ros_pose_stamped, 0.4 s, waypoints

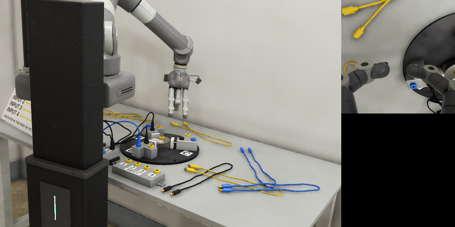R 587 -59 122, -2 7 -100, -87 -50 -2, 26, tips 0 -26 158, 30 125 157, 0 24 160, -30 125 157. Base. Camera -1023 -729 636, 88 38 -30, 41 -91 6
pose: {position: {x: 0.5873, y: -0.0586, z: 0.1219}, orientation: {x: -0.864, y: 0.501, z: 0.026, w: 0.028}}
gripper: {position: 0.0260}
thumb: {thumb_x: 0.0000, thumb_y: -0.0257, thumb_z: 0.1578}
index: {index_x: 0.0303, index_y: 0.1247, index_z: 0.1567}
middle: {middle_x: 0.0000, middle_y: 0.0236, middle_z: 0.1601}
ring: {ring_x: -0.0303, ring_y: 0.1248, ring_z: 0.1569}
base: {forward: 0.0000, left: 0.0000, turn_left: 0.000}

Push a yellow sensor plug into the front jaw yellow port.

pose: {position: {x: 0.6371, y: -0.0473, z: 0.1119}, orientation: {x: -0.734, y: 0.670, z: 0.095, w: 0.051}}
gripper: {position: 0.0258}
thumb: {thumb_x: 0.0000, thumb_y: -0.0252, thumb_z: 0.1572}
index: {index_x: 0.0303, index_y: 0.1233, index_z: 0.1580}
middle: {middle_x: 0.0000, middle_y: 0.0238, middle_z: 0.1602}
ring: {ring_x: -0.0303, ring_y: 0.1250, ring_z: 0.1563}
base: {forward: 0.0001, left: 0.0000, turn_left: 0.000}
